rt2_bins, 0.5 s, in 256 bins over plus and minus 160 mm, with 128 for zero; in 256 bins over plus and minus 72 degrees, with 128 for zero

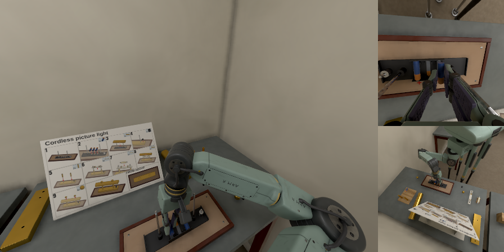R 483 87 65, -9 15 -98, -51 84 18, 13. Base. Camera 248 7 517, 91 7 -41, 8 -100 0

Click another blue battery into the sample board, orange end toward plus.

0 128 128 122 132 121 128 247 128 128 128
